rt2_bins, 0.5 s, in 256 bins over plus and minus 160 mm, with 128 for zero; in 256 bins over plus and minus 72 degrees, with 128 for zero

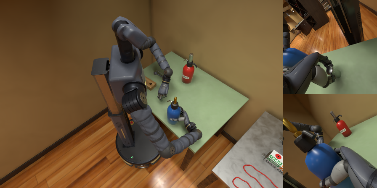R 317 -70 861, -87 47 -17, 46 88 8, 95, tips 15 -6 124, 21 108 123, 4 99 126, -12 98 122, -27 97 106. L 250 129 819, 0 0 -100, 48 88 0, 23, tips 15 -27 124, 24 -66 125, 6 -64 125, -10 -40 63, -21 -39 57. Base. Camera 140 -681 1933, -4 61 -79, 99 -5 -9

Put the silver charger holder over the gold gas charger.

0 128 128 128 128 128 128 42 128 128 128 128 128 128 128 128 128 128 128 128 128 128 128 134 127 158 128 128 134 232 128 131 130 128 126 129 128 126 129 128 128 124 128 127 125 128 128 128
